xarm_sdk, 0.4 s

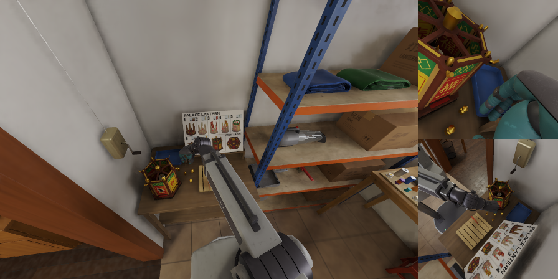R 574 264 176, 1 0 -100, 55 83 1, 28, tips 15 26 122, 24 69 123, 6 69 123, -9 32 78, -18 32 70. Base. Camera 35 166 880, 71 -5 -70, -7 -100 0
arm.set_servo_cartesian([573.9, 264.2, 175.6, 179.7, 0.4, 146.6])
arm.set_gripper_position(257)
arm.move_thumb(14.5, 26.2, 122.3)
arm.move_index(24.0, 69.5, 123.1)
arm.move_middle(6.0, 69.2, 122.6)
arm.move_ring(-8.6, 31.7, 78.3)
arm.move_little(-18.1, 32.0, 69.8)
base.move(0.0, 0.0, 0.0)

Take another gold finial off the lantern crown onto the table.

arm.set_servo_cartesian([534.5, 297.1, 244.9, 180.0, 0.4, 164.0])
arm.set_gripper_position(253)
arm.move_thumb(14.6, 26.3, 122.3)
arm.move_index(24.0, 69.9, 123.1)
arm.move_middle(6.0, 69.2, 123.4)
arm.move_ring(-8.6, 31.7, 78.0)
arm.move_little(-18.0, 32.1, 70.3)
base.move(0.0, -0.1, 0.0)
